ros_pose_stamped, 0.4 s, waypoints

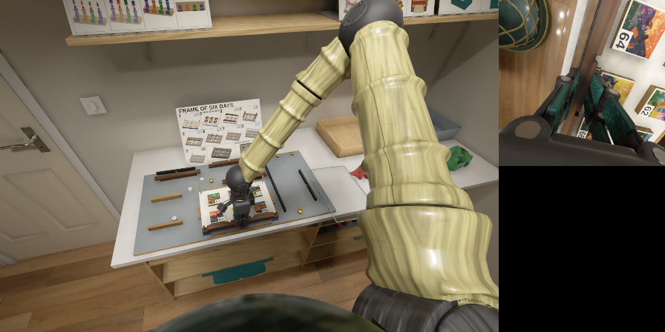R 562 -193 915, 0 0 -100, 98 -18 0, 20. Base. Head -24 44. Camera 125 -34 1652, 66 -29 -70, -41 -91 0
pose: {position: {x: 0.5625, y: -0.1934, z: 0.9150}, orientation: {x: 0.767, y: 0.642, z: 0.001, w: 0.001}}
gripper: {position: 0.0196}
base: {forward: 0.0000, left: 0.0000, turn_left: 0.000}
head: {pan: -0.418, tilt: 0.771}

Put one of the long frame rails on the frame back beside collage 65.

pose: {position: {x: 0.5624, y: -0.1930, z: 0.9081}, orientation: {x: 0.767, y: 0.641, z: 0.001, w: 0.000}}
gripper: {position: 0.0000}
head: {pan: -0.416, tilt: 0.771}
